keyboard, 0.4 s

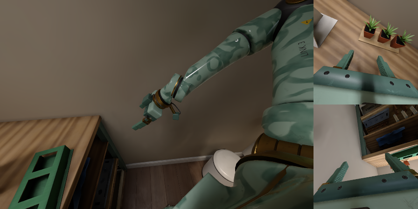R -74 335 299, -68 72 9, -12 1 -99, 110. L -582 282 2, -57 76 -30, -48 -2 87, 69. Base. Camera 430, 0 67 74, 100 0 0

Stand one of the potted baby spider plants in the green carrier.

R> a1 r1 L> a48 r4 s35 k2 e5 j3
